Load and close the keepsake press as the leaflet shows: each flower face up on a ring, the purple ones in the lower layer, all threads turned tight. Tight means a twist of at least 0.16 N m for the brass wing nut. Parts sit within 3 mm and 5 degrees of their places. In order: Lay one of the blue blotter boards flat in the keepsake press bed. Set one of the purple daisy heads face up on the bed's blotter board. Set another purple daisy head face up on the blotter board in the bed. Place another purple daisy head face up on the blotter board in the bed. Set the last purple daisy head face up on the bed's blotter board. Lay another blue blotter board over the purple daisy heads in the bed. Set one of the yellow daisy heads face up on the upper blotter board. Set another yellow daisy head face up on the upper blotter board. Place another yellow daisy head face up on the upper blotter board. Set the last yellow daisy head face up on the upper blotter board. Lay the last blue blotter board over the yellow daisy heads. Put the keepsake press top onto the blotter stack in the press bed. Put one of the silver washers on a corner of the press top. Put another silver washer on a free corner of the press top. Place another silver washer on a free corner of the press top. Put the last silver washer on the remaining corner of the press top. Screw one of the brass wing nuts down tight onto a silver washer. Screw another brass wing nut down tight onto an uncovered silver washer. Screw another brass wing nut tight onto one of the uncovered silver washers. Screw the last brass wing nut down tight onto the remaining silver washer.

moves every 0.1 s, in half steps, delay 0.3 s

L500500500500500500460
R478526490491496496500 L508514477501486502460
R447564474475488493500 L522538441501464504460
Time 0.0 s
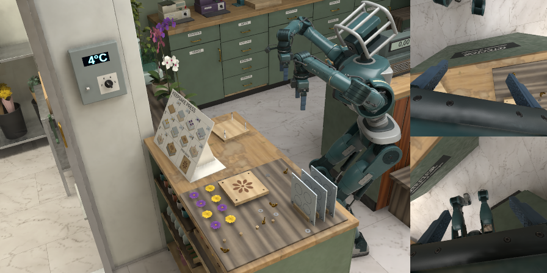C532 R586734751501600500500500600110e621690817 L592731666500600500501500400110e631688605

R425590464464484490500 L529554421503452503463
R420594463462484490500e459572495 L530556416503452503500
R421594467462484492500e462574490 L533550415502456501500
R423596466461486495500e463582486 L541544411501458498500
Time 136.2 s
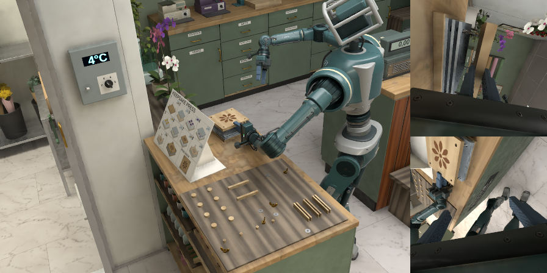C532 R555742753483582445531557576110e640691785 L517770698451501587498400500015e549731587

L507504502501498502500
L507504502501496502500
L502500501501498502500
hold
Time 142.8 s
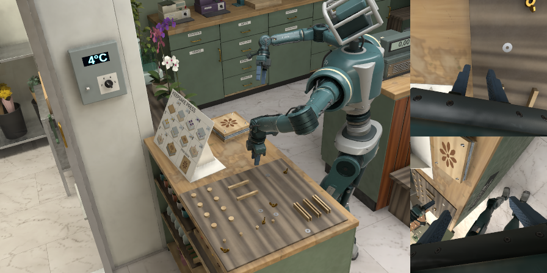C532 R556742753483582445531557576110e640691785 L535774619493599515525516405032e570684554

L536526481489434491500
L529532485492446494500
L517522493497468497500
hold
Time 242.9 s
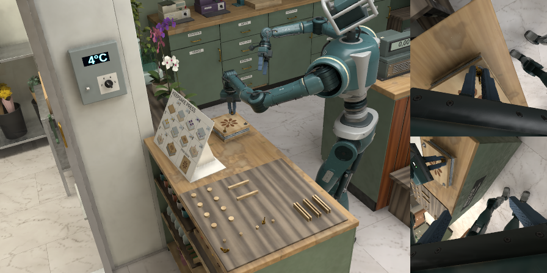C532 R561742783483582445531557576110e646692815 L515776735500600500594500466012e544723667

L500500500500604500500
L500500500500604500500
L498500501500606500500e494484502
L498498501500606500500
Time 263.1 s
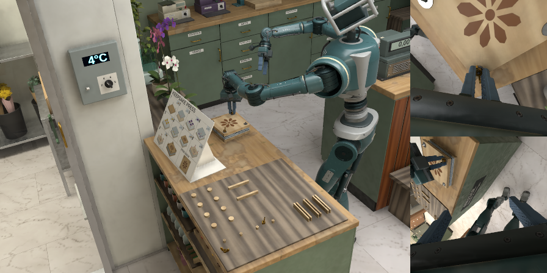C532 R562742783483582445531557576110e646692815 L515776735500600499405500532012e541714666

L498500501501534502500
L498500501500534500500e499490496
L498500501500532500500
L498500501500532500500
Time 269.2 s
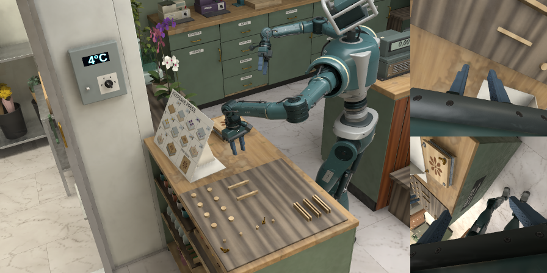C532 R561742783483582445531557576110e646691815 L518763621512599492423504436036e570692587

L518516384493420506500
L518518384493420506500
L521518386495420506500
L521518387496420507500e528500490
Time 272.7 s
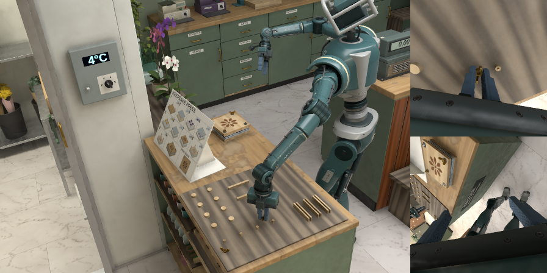C532 R561742783483582445531557576110e646691815 L534782541500600500592500460013e588691578

L474476624507500496500
L473478622505500496500
L471478623506500498500e485506505
L473480622
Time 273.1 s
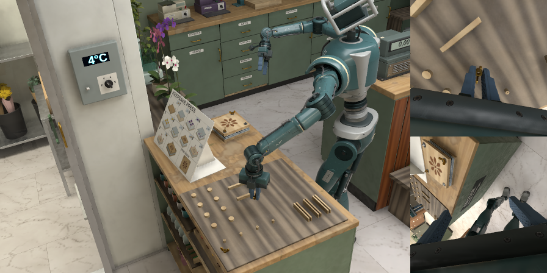C532 R561742783483582445531557576110e646691815 L528775566502600506591501459013e591685577

L474480624501500498500
L474480624501498498500
L473482622501498498500
L473484622499498498500
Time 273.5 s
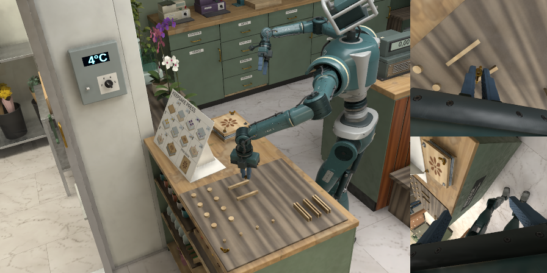C532 R561742783483582445531557576110e646692815 L521770593503600509591501459013e587685579

L473484622498496499500
L473486622
L471488623498496501500
L471490623496494501500
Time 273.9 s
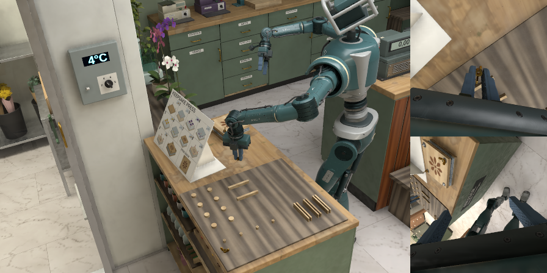C532 R561742783483582445531557576110e646691815 L515766620505600508592499460013e576689583

L471492621496494501500
L469494622496494501500
L468498620496494501500e433524593
L468500620496492501500e441518598
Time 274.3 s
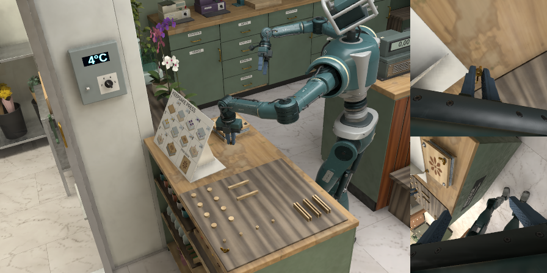C532 R561742783483582445531557576110e646691815 L509763647504600506593498464013e561697595

L467502620497490503500e448518607
L465508621497488503500e455512615
L462512620497488505500
L460516618497486505500
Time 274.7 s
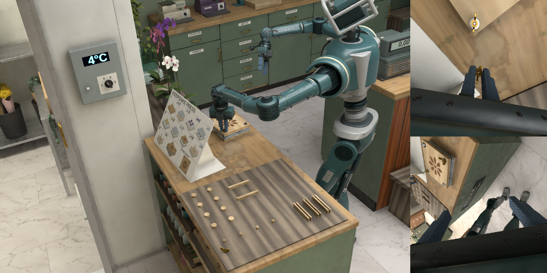C532 R561742783483582445531557576110e646691815 L501763674504600503595497469013e546703615

L460522612497486505500
L459524602499486504500
L471516565499490504500
L488506524
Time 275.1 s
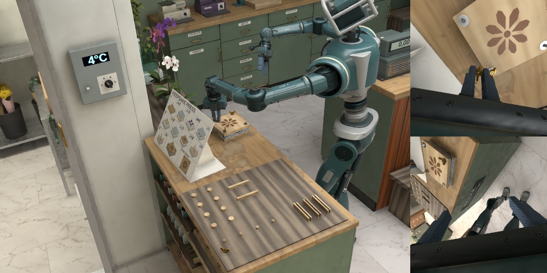C532 R561742783483582445531557576110e646692815 L493765701502600501598498479013e538706643

hold
hold
hold
hold
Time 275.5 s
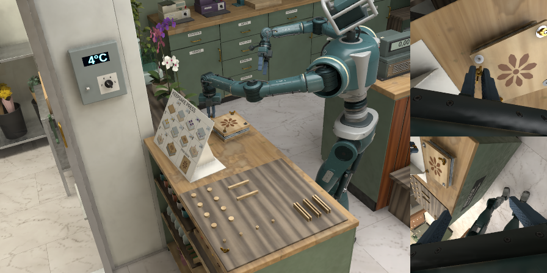C532 R561742783483582445531557576110e646692815 L487769716500600500599500486013e538707663

L502510506
L501518512
L501520516
L500518515
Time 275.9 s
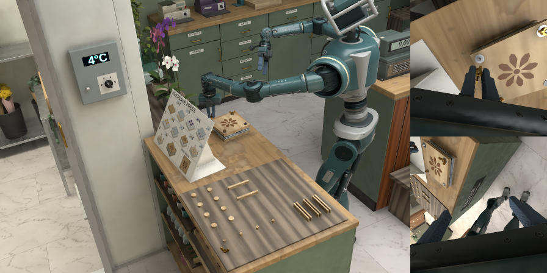C532 R561742783483582445531557576110e646692815 L487769716500600500599500486013e538707662

L501512510
hold
hold
hold
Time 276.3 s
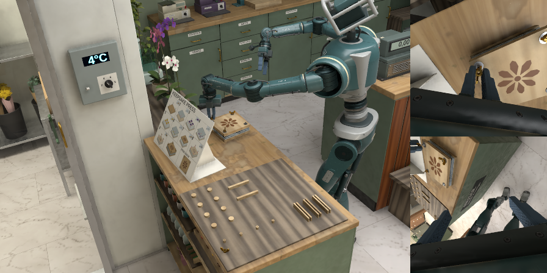C532 R561742783483582445531557576110e646692815 L487773719500600500599500486013e539709666

L500504500
L498508499
L498508501
L500508500
L500510500
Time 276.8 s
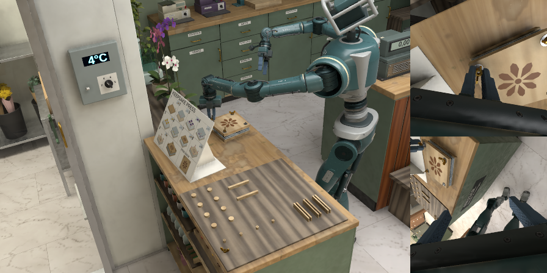C532 R561742783483582445531557576110e646692815 L487774719500600500599500486013e540710667

L500508500
hold
L500500500
hold
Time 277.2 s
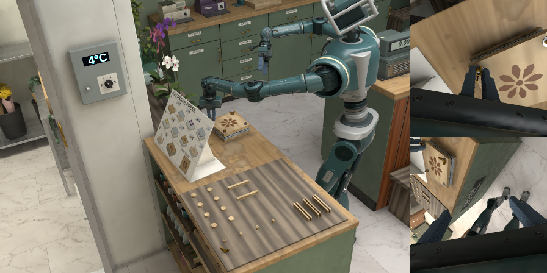C532 R562742783483582445531557576110e646692815 L487775719500600500599500486013e540710668

hold
hold
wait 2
L500502500500520500500
L500502500500556500500
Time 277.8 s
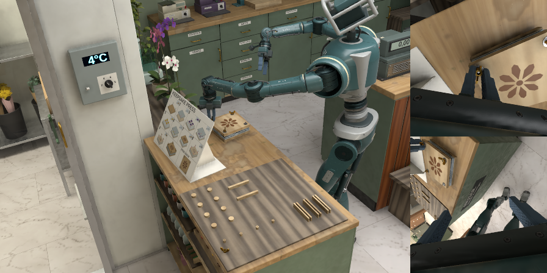C532 R561742783483582445531557576110e646692815 L487775719500600500599500486013e540710668

L500504500500580500500
L500504500500590500500
L500504500501590502500
L500504500501590502500
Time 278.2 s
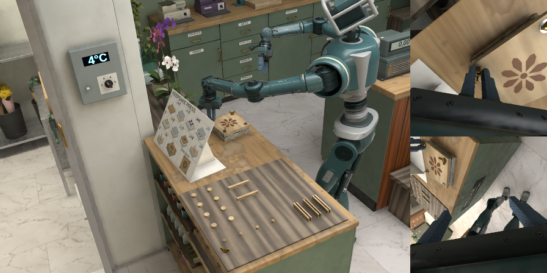C532 R562742783483582445531557576110e646692815 L487775719500600500591500459013e540710668

L500502500500590500500
L500502500498590501500
L500502500498588501500
L500502500500588500500
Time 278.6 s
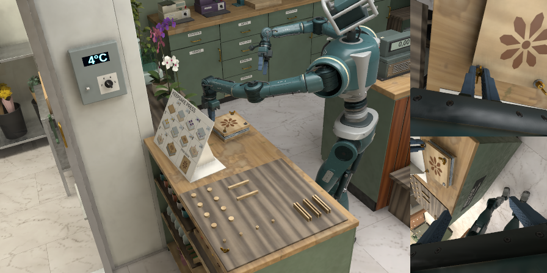C532 R562742783483582445531557576110e646692815 L487775719500600501544500410013e540711667

L500504500500590500500
L500504500500590500500
L500502500500590500500
L500504500500590500500
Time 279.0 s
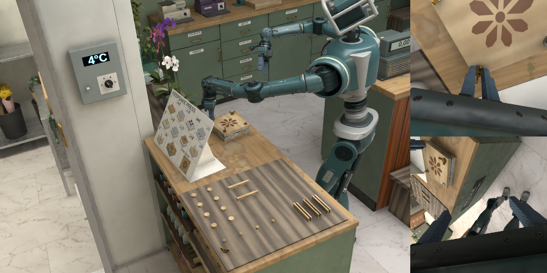C532 R562742783483582445531557576110e646692815 L487775719500600500477500403013e540711668

L500502500501590502500
L500502500501590502500
L500502500498590501500
L500502500498588501500
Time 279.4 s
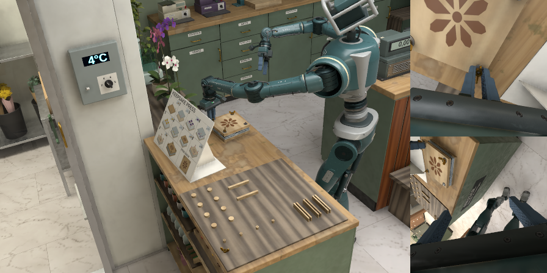C532 R562742783483582445531557576110e646692815 L487775719500600500420501440013e540711668

L500502500500590500500
L500502500500590500500
L500502500501590502500
L500502500501590502500
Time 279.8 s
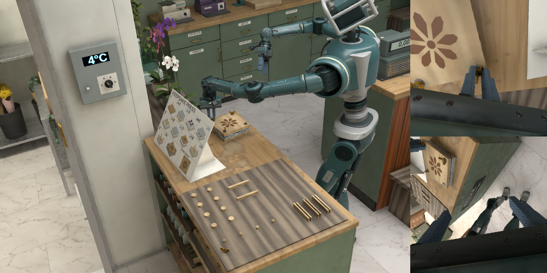C532 R561742783483582445531557576110e646692815 L487776719500600500400500504013e540711668

L500504500498588501500
L500504500498588501500
L500502500500590500500
L500502500500590500500
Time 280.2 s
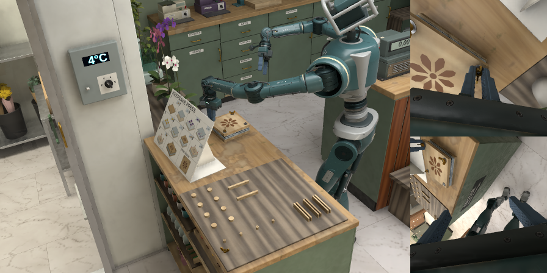C532 R561742783483582445531557576110e646692815 L487776719500600500426500567013e540711667

L500504500500590500500
L500502500500590500500
L500502500500590500500
L502502499501588502500
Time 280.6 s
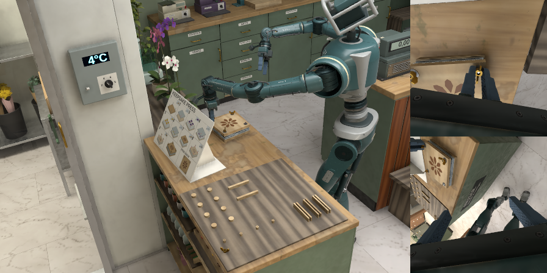C532 R561742783483582445531557576110e646692815 L487776719500600500485500599013e540711668

L500502500501566502500
L500502500500528500500
hold
hold
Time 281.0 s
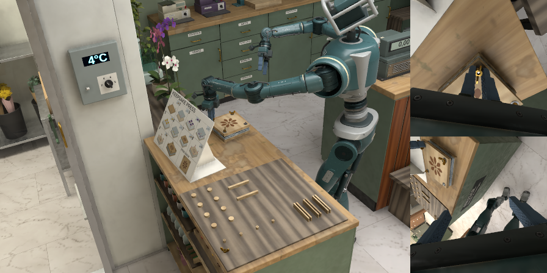C532 R561742783483582445531557576110e646692815 L487776719500600500549500587013e540711667

L502502499499490498530
L502502499499474498500
L500502500500452500500
L498500501500430500500
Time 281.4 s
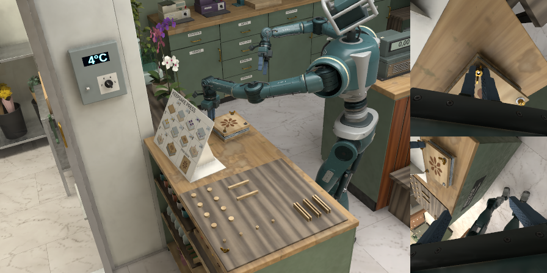C532 R561742783483582445531557576110e646692815 L487776719500600500554500584013e540711668

L500500500500410500500
L500500500500398500500e499498498
L500500500502392499500
L500498500502392499500
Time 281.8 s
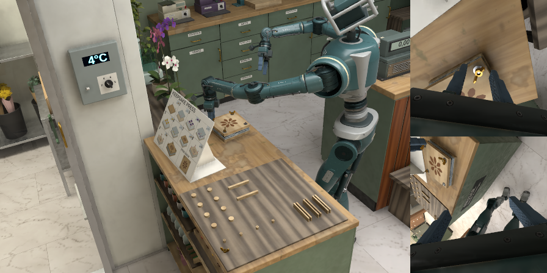C532 R561742783483582445531557576110e646692815 L487776719500600500514500599043e540712668

L500500500499392498500
L500500500499392498500
L501500502500392500500
L500498500500392500500e499498498
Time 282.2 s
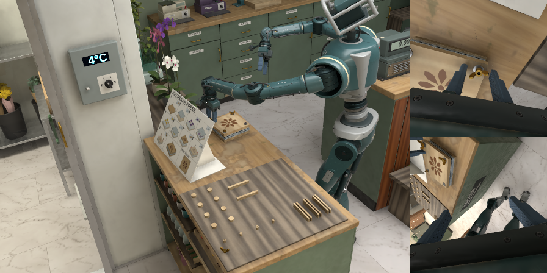C532 R561742783483582445531557576110e646692815 L487776719500600501437500577043e540712667

L500498500502392499500
L500500500502392499500
L500502500499392498500
L500500500499392498500
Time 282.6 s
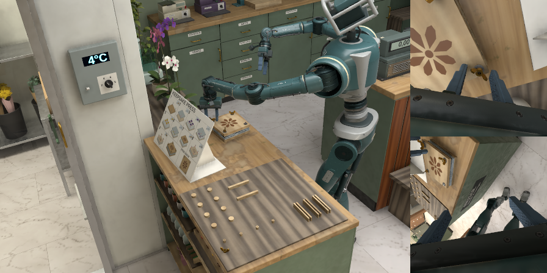C532 R561742783483582445531557576110e646692815 L487776720500600500400500505043e541713668

L500500500500392500500
L500500500502392499500e499500496
L500500500502392499500
L500498500500392500500
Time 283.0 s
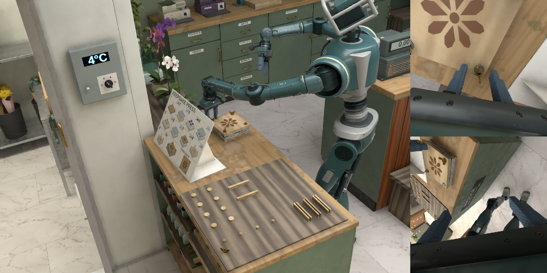C532 R561742783483582445531557576110e646692815 L487776719500600500429500429043e541714668

L502500499499392498500
L500500500502392499500
L500500500502392499500
L500500500499392498500e503498503
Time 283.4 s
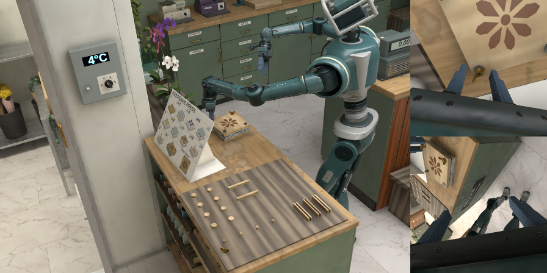C532 R561742783483582445531557576110e646692815 L487775720499600500505500400043e541715668

L500500500499392498500
L501498502500392500500
L502500499500392500500
L500500500500394500500
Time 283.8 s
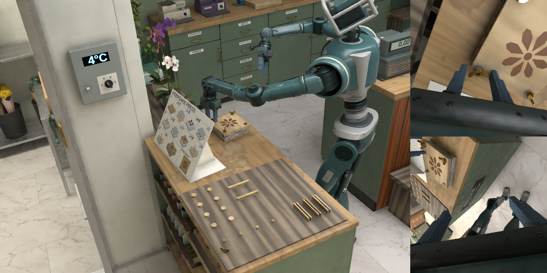C532 R561742783483582445531557576110e646692815 L487775719500600500577500437043e542716668

L500500500500394500500
L500500500500400500460e500500500
L500500500502444499460
L500500500500494500460
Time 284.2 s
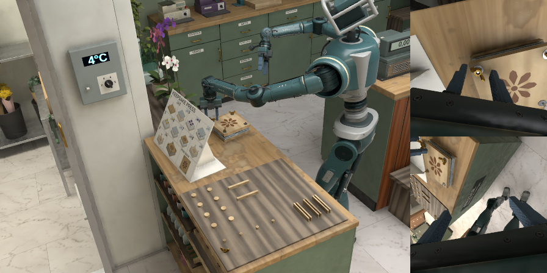C532 R561742783483582445531557576110e646692815 L487775719500600500599500514043e542717669

L500500500500524500500
L500500500500544500500
L501500502500560500500
L502500501500574500500
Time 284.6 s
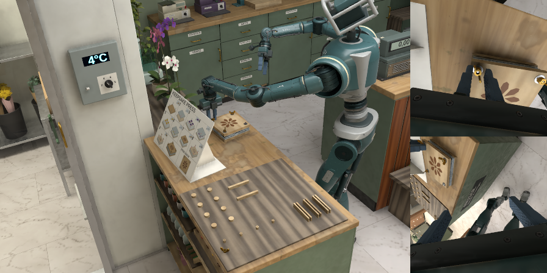C532 R561742783483582445531557576110e646692815 L487775719500600500590500543018e542717669

L502500501500590500500
L502500501500602500500
L502500501500606500500
L502500501500606500500e496490495
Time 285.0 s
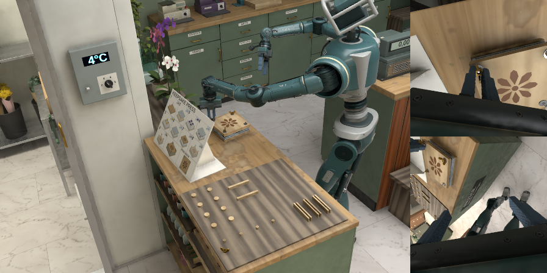C532 R561742783483582445531557576110e646692815 L487775719500600500600500495012e542717669

L502500501500606500500
L502500501501606502500
L502500501501606502500
L502500499498606501500
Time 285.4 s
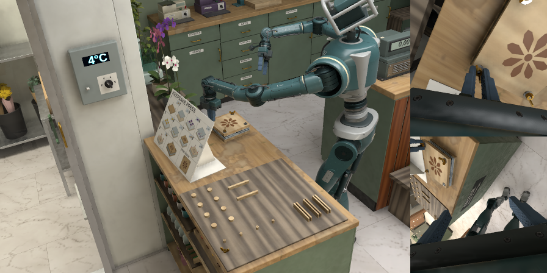C532 R561742783483582445531557576110e646692815 L487775719500600500566500425012e541716668

L502500499498608501500
L502500499500608500500
L502498499500606500500e496490499
L502498499498604501500
